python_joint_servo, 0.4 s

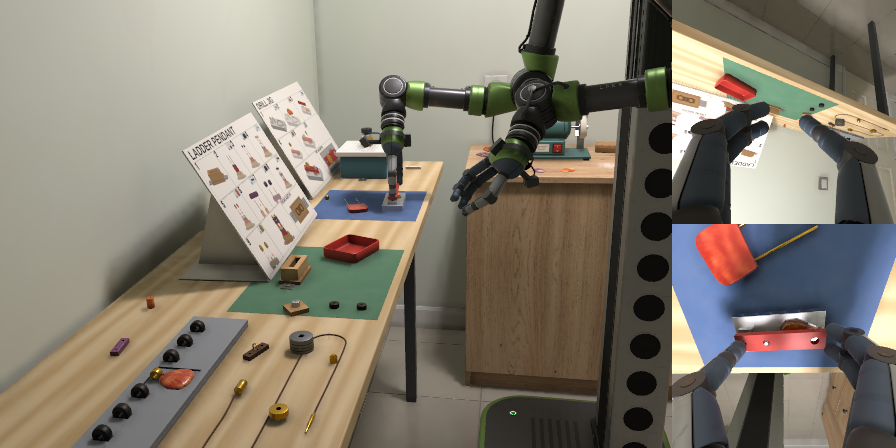R joints -4 2 94 40 -96 93, 468 -123 52, 0 0 -100, 9 -100 0, 86, tips 0 -51 146, 12 52 147, -12 52 147. L joints -11 -54 135 -54 -76 -28, 260 318 143, 68 18 -71, -35 93 -10, 32, tips 0 25 145, 12 -24 147, -12 -24 146. Torso joints 769. Base. Camera 181 1624 542, 24 -92 -32, -97 -23 -5
right.servo_j([-0.070, 0.037, 1.638, 0.699, -1.670, 1.622])
right.gripper.move(0.086)
right.move_thumb(0.000, -0.051, 0.146)
right.move_index(0.012, 0.052, 0.147)
right.move_middle(-0.012, 0.052, 0.147)
left.servo_j([-0.194, -0.936, 2.349, -0.939, -1.325, -0.481])
left.gripper.move(0.032)
left.move_thumb(0.000, 0.025, 0.145)
left.move_index(0.012, -0.024, 0.147)
left.move_middle(-0.012, -0.024, 0.146)
torso.move(0.769)
base.move(0.000, 0.000, 0.000)

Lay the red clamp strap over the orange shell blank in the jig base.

right.servo_j([-0.071, 0.037, 1.634, 0.698, -1.665, 1.619])
right.gripper.move(0.071)
right.move_thumb(0.000, -0.042, 0.146)
right.move_index(0.012, 0.045, 0.147)
right.move_middle(-0.012, 0.045, 0.147)
left.servo_j([-0.191, -0.935, 2.349, -0.938, -1.324, -0.483])
left.gripper.move(0.033)
